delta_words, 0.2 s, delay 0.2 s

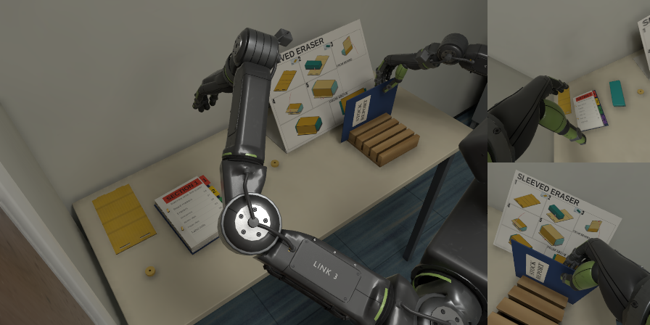R 371 774 1046, -37 93 -4, -57 -19 80, 11, tips 15 34 125, 20 60 126, 4 60 125, -13 60 122, -27 63 109. L -73 569 704, 0 100 0, 74 0 -67, 96, tips 15 12 123, 21 -106 124, 4 -106 125, -13 -107 122, -28 -104 102. Base. Camera 1748, -5 72 69, 100 7 0

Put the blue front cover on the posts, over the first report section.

R right 1 down 1 close 11t500508500i501493500m500493500r500492500l500494500 L right 0 B500500500
